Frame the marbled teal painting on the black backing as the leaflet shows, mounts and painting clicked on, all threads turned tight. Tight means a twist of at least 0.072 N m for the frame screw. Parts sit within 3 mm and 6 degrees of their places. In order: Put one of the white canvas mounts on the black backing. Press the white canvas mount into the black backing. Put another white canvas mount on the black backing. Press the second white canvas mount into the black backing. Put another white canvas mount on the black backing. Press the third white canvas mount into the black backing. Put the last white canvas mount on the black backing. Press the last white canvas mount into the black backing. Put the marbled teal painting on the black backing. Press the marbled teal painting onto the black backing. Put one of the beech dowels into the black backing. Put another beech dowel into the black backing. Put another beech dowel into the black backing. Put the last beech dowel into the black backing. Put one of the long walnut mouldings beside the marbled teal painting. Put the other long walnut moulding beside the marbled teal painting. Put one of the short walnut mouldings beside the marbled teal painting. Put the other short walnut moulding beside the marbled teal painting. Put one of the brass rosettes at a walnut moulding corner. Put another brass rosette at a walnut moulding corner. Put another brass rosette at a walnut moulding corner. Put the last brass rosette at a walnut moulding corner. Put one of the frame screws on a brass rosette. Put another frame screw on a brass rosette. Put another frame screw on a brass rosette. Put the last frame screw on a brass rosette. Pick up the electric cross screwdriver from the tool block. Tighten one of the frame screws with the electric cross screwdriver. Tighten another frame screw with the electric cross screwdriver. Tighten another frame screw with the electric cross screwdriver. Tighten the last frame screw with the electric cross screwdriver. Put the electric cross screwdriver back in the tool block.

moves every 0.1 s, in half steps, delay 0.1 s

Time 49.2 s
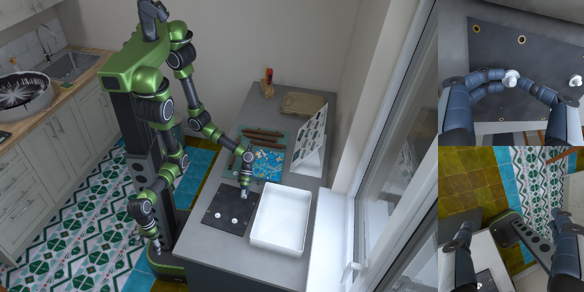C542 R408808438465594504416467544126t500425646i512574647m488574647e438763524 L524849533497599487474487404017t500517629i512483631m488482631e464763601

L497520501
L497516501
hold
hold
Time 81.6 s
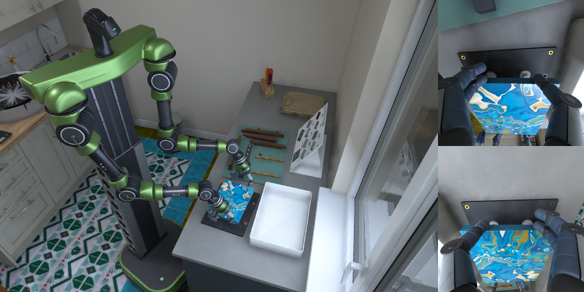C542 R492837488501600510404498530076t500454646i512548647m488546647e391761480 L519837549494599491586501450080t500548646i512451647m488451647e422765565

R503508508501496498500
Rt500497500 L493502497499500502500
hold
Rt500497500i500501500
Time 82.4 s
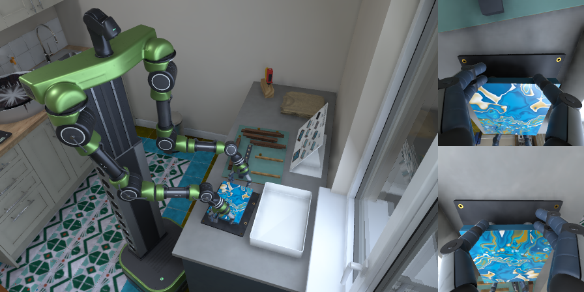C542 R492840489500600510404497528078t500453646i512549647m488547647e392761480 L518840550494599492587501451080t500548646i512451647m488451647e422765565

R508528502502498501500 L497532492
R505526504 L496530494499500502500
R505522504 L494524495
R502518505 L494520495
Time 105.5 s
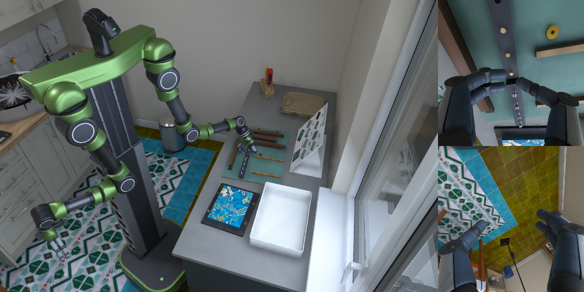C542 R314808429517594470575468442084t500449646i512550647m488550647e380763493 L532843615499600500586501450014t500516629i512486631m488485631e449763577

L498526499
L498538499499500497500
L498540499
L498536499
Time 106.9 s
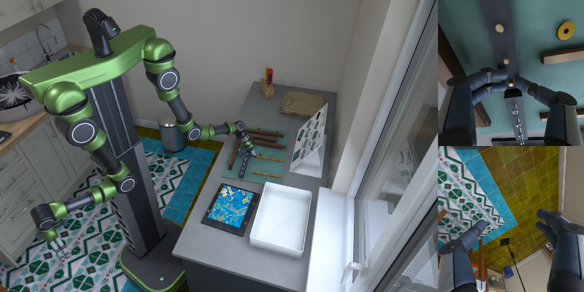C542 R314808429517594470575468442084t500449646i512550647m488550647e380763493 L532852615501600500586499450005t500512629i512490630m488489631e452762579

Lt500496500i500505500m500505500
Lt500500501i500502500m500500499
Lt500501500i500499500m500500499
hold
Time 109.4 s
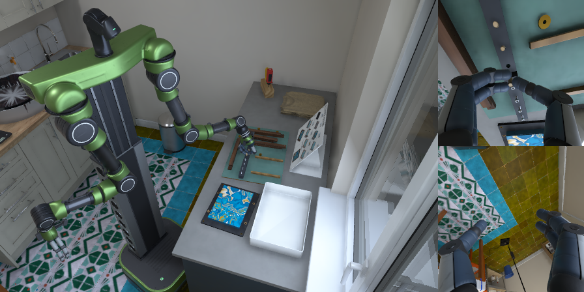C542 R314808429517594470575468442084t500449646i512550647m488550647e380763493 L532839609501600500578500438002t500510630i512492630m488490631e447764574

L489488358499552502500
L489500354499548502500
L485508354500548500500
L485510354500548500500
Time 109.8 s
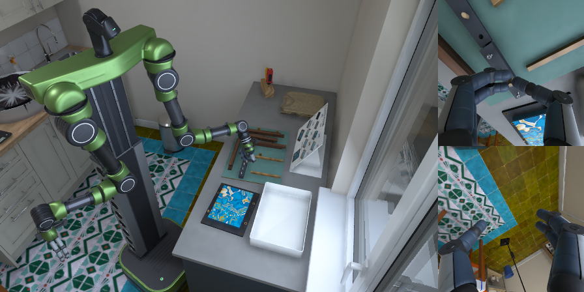C542 R314808429517594470575468442084t500449646i512550647m488550647e380763493 L531837587500600501558501418002t500510630i512492630m488490631e442765569

L482512355500548500500
L480510354498550499500
L478510355497550501500
L476506354497552501500
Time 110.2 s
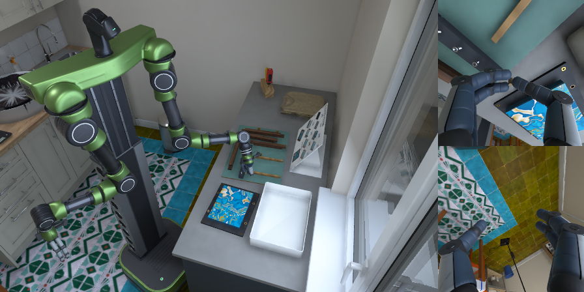C542 R314808429517594470575468442084t500449646i512550647m488550647e380763493 L529839564500600502534501406002t500510630i512492630m488490631e439765566

L479504353497552501500
L481502352498550499500
L486500352498548499500
L488498353498546499500
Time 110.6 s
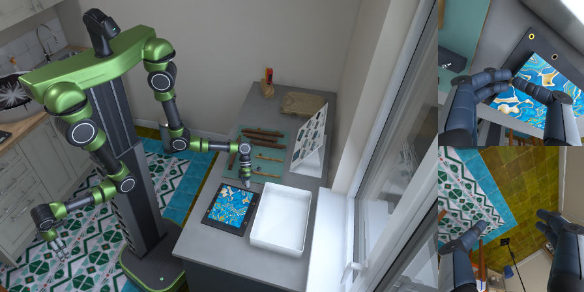C542 R314808429517594471575468442084t500449646i512550647m488550647e380763493 L525840541500600501507501400002t500510630i512492630m488490631e441765564

L492496353498546499500
L495496352497546501500
L496498352499546502500
L498504353499546502500
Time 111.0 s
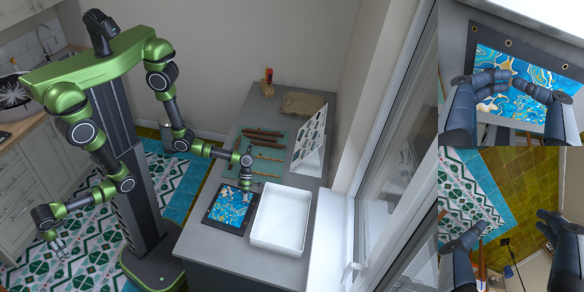C542 R314808429517594471575468442084t500449646i512550647m488550647e380763493 L524840518501600501482502402002t500510630i512492630m488490631e448764559

L499512360500548500500
L501522381498546499500
L500530407498542499500
L500524443497528501500
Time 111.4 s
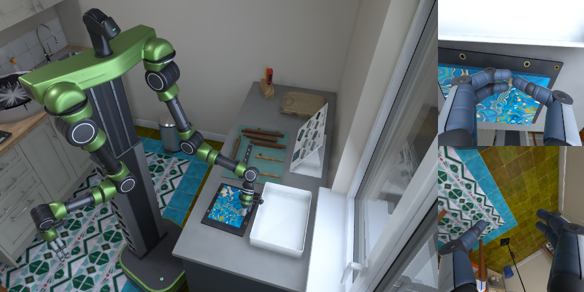C542 R314808429517594471575468442084t500449646i512550647m488550647e380763493 L524842499500600502461502408002t500510630i512492630m488490631e457761551

L498514471497516501500
hold
hold
hold
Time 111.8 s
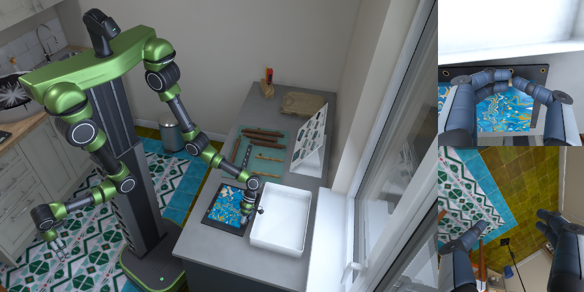C542 R314808429517594471575468442084t500449646i512550647m488550647e380763493 L524845492500600501450501414002t500510630i512492630m488490631e463758546

hold
L501512503
L500524504
L500536504501500498500
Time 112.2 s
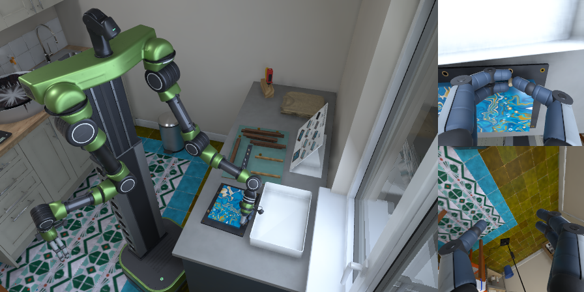C542 R314808429517594471575468442084t500449646i512550647m488550647e380763493 L524846491500600501450501414002t500510630i512492630m488490631e464758546

L498540504
L498536504
L499530502
L499518502
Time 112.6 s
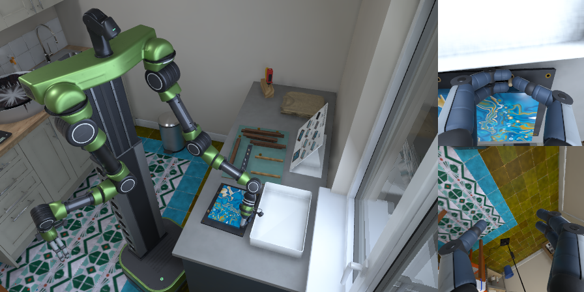C542 R314808429517594471575468442084t500449646i512550647m488550647e380763493 L524852492501600501450502414002t500510630i512492630m488490631e466756544

hold
hold
hold
hold
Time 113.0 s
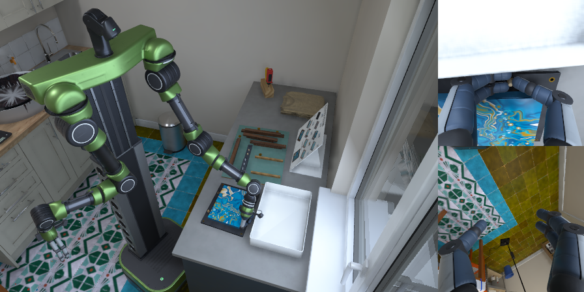C542 R314808429517594471575468442084t500449646i512550647m488550647e380763493 L524854492501600501450502414002t500510630i512492630m488490631e467756544

hold
hold
hold
Lt500501500i500499500m500499500
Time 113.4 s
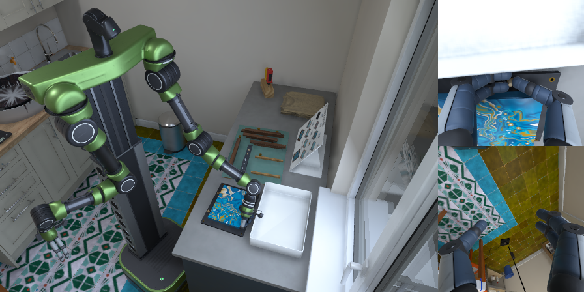C542 R314808429517594471575468442084t500449646i512550647m488550647e380763493 L524854492501600501450502414002t500510630i512492630m488490631e467756544

Lt500503500i500497500m500497500
Lt500504500i500496500m500496500
Lt500504500i500495500m500496500
hold
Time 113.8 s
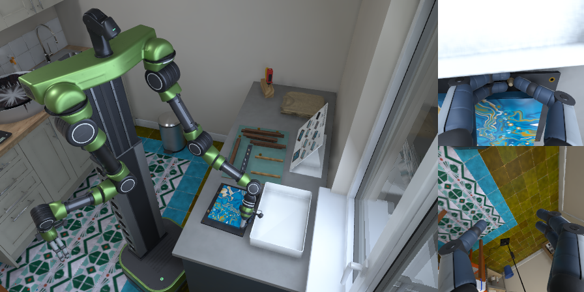C542 R314808429517594471575468442084t500449646i512550647m488550647e380763493 L524854492501600501450502414009t500514630i512488630m488487631e467756544

hold
L497496501
L497486501
L497474501
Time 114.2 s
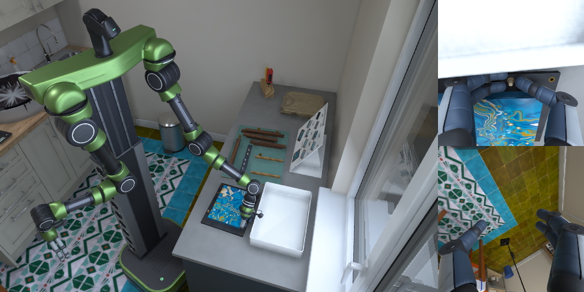C542 R314808429517594471575468442084t500449646i512550647m488550647e380763493 L524854492501600501450502414012t500515630i512486630m488486631e467756544

L499460502
L499454502
L499462502
hold
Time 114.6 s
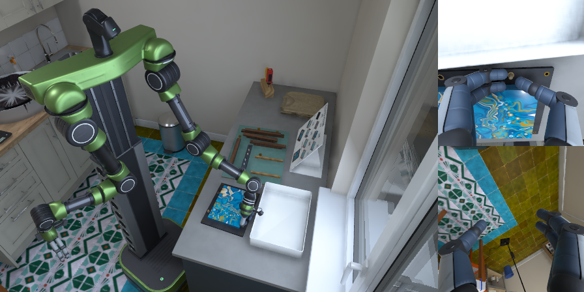C542 R314808429517594471575468442084t500449646i512550647m488550647e380763493 L524847492501600501450502414012t500515630i512486630m488486631e464758546

hold
hold
hold
L493488514498516499500t500501500i500499500
L486478533497534496500
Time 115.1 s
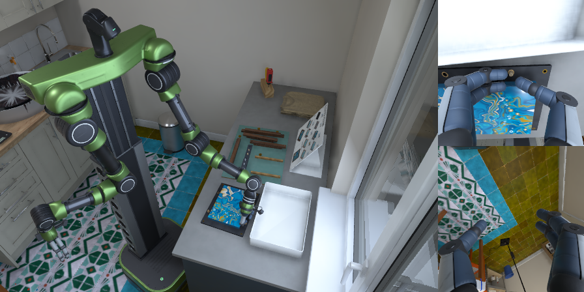C542 R314808429517594471575468442084t500449646i512550647m488550647e380763493 L524846492501600501450502414012t500515630i512486630m488486631e463758546

L481474568494552493500
L477476600494560489500
L479482625496562485500
L479488638497560483500
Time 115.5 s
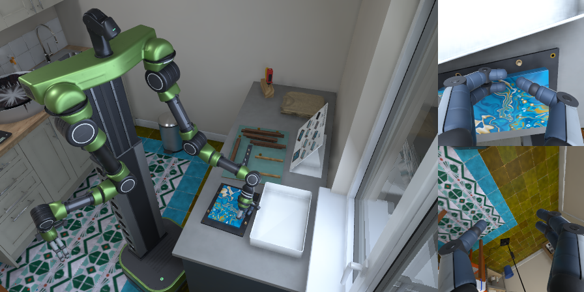C542 R314808429517594471575468442084t500449646i512550647m488550647e380763493 L522843502505600498429502430013t500516630i512485631m488485631e456761553

L484494643500556482500
L487498644504554482500
L494498645507554481500
L502498647511554481500
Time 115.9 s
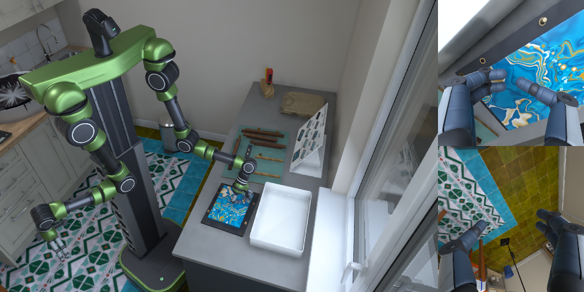C542 R314808429517594470575468442084t500449646i512550647m488550647e380763493 L520842521513599494413508451013t500516630i512485631m488485631e449764559

L509498646516556481500
L518496645519558483500
L525494644522560486500
L530494642524562491500
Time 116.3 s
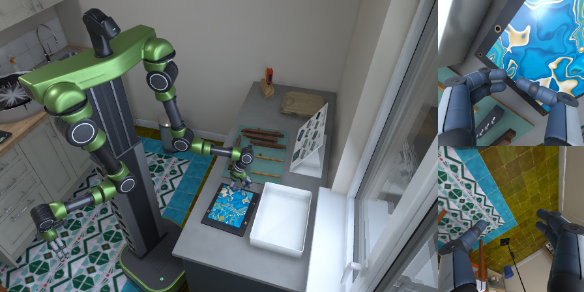C542 R314808429517594471575468442084t500449646i512550647m488550647e380763493 L522841547523597495404521484013t500516630i512485631m488485631e443765563

L533492641526562497500
L535492642528560502500
L532490643525560507500
L529490644524558511500
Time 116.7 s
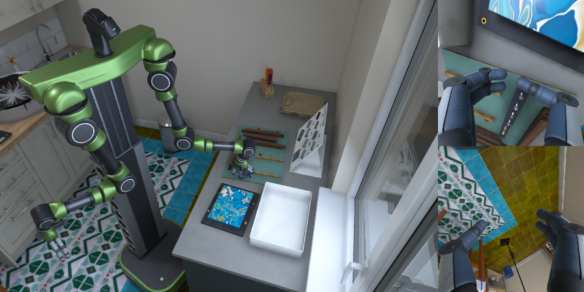C542 R314808429517594470575468442084t500449646i512550647m488550647e380763493 L528840568524597499405523519013t500516630i512485631m488485631e448764565

L524492646519558516500
L521492647517556519500
L519494648512556521500
L514498648509558522500
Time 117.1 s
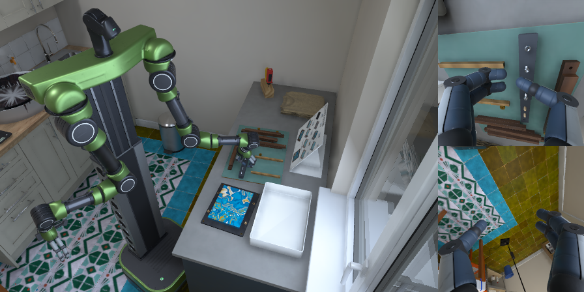C542 R314808429517594470575468442084t500449646i512550647m488550647e380763493 L531839591516599502414513549013t500516630i512485631m488485631e456762569

L511504646505560522500
L507510640503562521500
L506520618501562516500
L503528588501558512500
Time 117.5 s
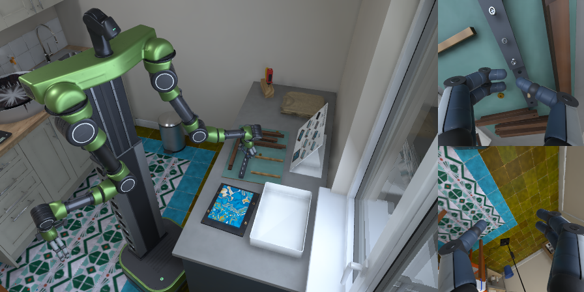C542 R314808429517594470575468442084t500449646i512550647m488550647e380763493 L533840613504600500432503574013t500516630i512485631m488485631e465759576

L501524554499542506500
L501516527
hold
hold
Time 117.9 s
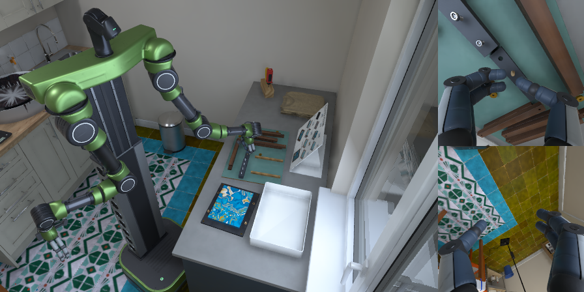C542 R314808429517594470575468442084t500449646i512550647m488550647e380763493 L533844622500600499450501586013t500516630i512485631m488485631e467757578

hold
hold
L497510501
L497522501503500499500
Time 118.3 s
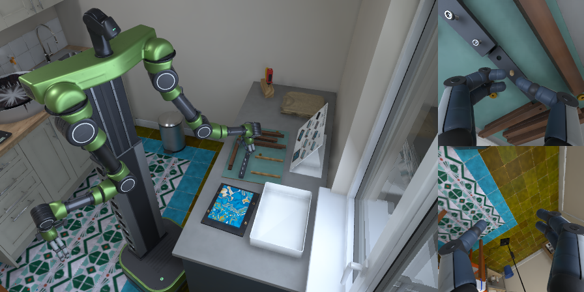C542 R314808429517594470575468442084t500449646i512550647m488550647e380763493 L534845622500600499450501587013t500516630i512485631m488485631e467757578

L497532501
L497534501
L497532501
L497528501
